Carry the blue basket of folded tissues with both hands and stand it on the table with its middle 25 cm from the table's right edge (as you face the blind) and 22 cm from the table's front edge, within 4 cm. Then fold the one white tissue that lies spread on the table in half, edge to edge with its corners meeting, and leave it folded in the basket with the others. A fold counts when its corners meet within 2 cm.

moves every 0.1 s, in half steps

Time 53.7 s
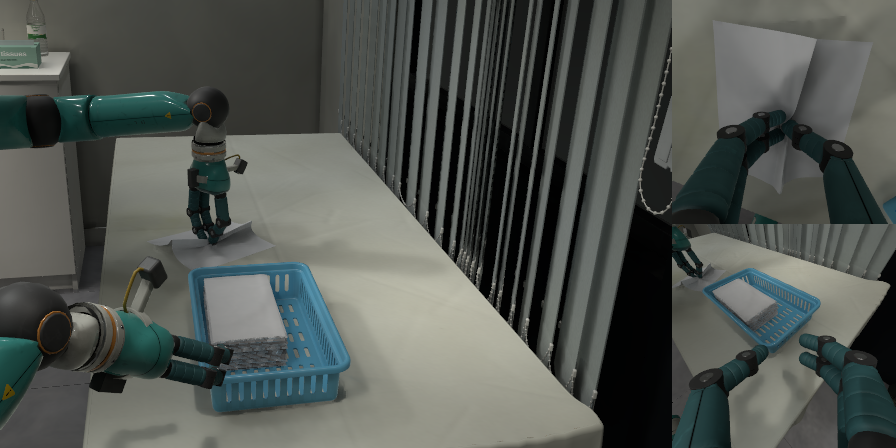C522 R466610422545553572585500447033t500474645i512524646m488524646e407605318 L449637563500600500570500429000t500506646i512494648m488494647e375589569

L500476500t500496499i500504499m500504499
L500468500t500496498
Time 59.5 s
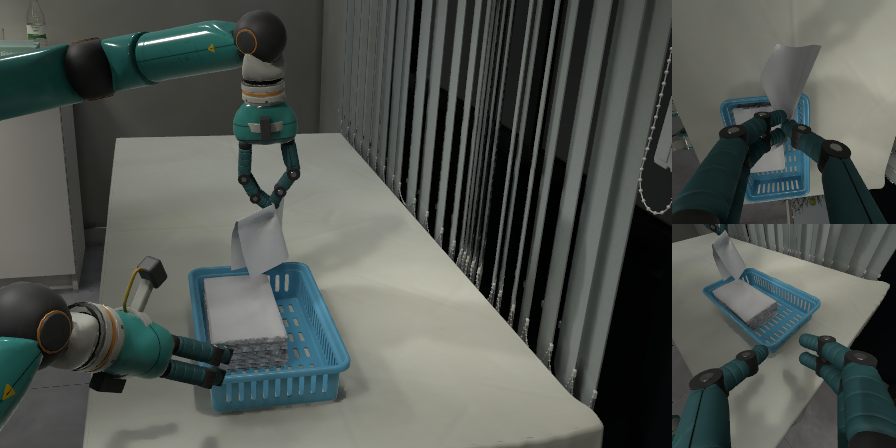C522 R466610422545553572585500447033t500474645i512524646m488524646e407605318 L480599509506600504599494512000t500506647i512495648m488495648e411559537

L543500428502466496500
L543500430501468494500
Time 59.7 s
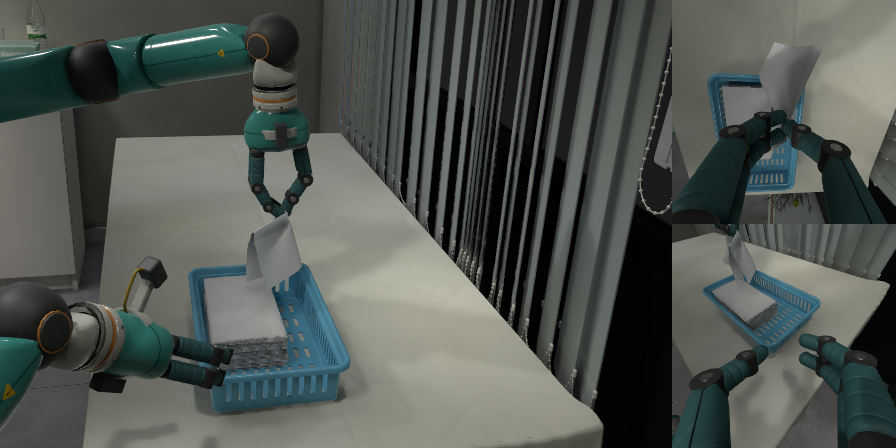C522 R466610422545553572585500447033t500474645i512524646m488524646e407605318 L485599501506600506597493525000t500506647i512495648m488495648e415558528

L538504437501472494500
L529512447500476496500
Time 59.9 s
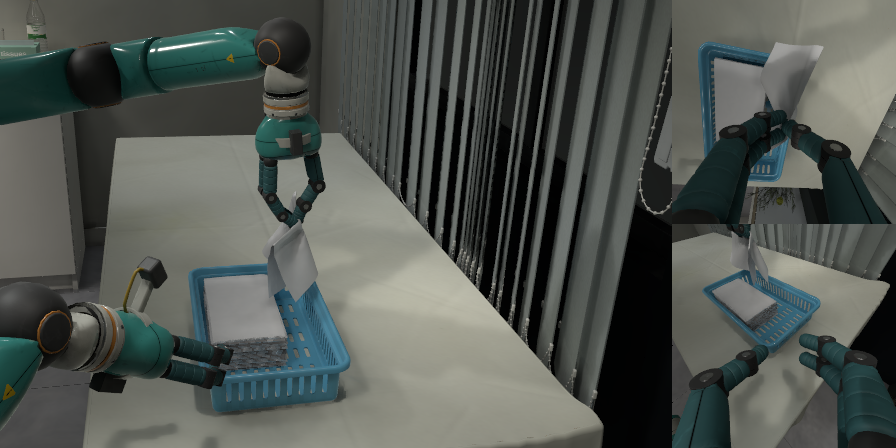C522 R466610422545553572585500447033t500474645i512524646m488524646e407605318 L489600494507599507593491536000t500506647i512495648m488495648e418558519

L518520464500484496500
L508526477500492496500
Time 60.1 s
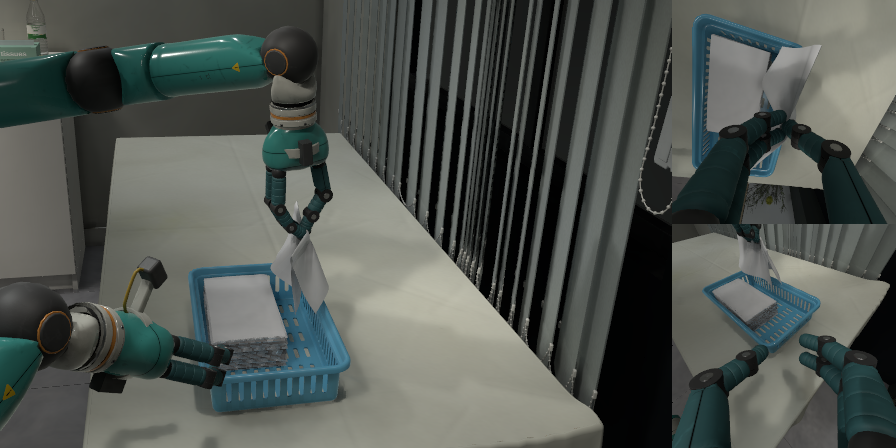C522 R467610422545553572585500447033t500474645i512524646m488524646e407605318 L491602490508599508590489542000t500506647i512495648m488495648e419559514

L501530488500496496500
L497528492
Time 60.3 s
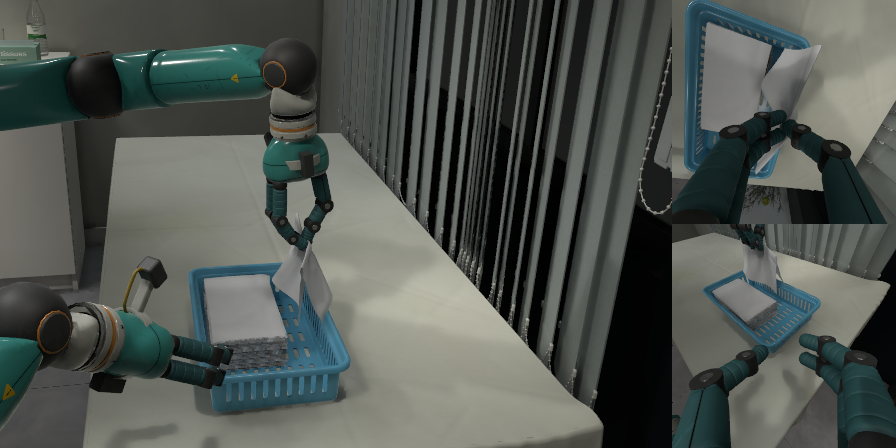C522 R466610422545553572585500447033t500474645i512524646m488524646e407605318 L491605488509599508589488544000t500506647i512495648m488495648e419560514

L496522496
L498514498
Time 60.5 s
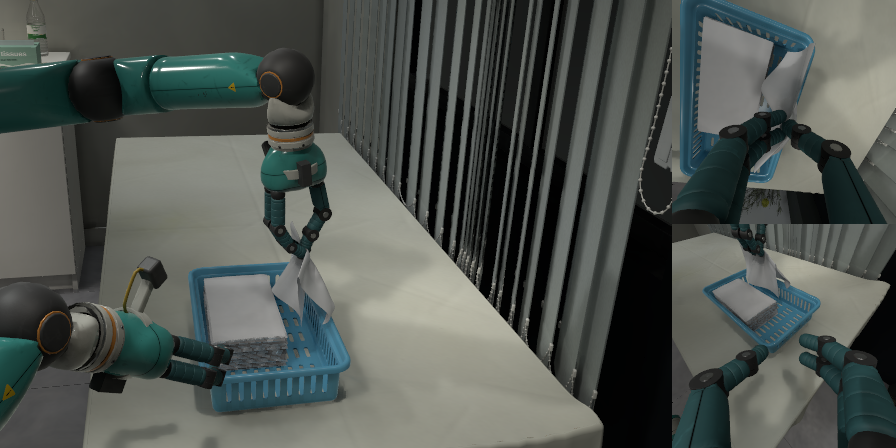C522 R466610422545553572585500447033t500474645i512524646m488524646e407605318 L491607487510599508589488544000t500506647i512495648m488495648e419562515

L500506500
hold
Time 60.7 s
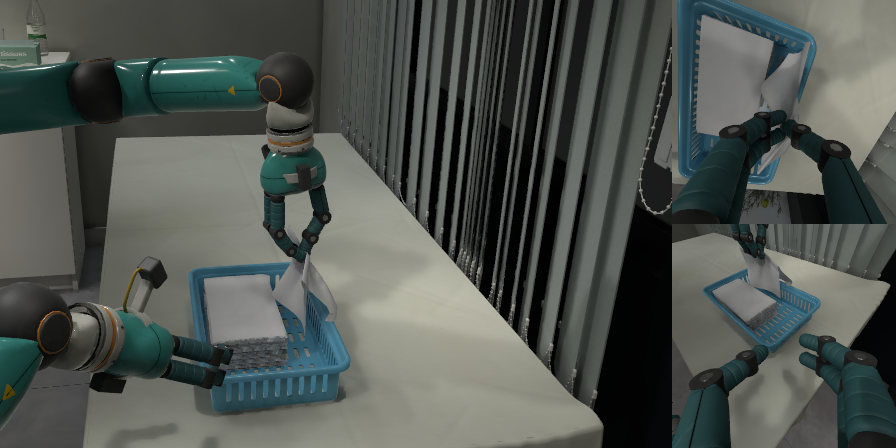C522 R466610422545553572585500447033t500474645i512524646m488524646e407605318 L491608487510599508589488544000t500506647i512495648m488495648e419562516

hold
hold
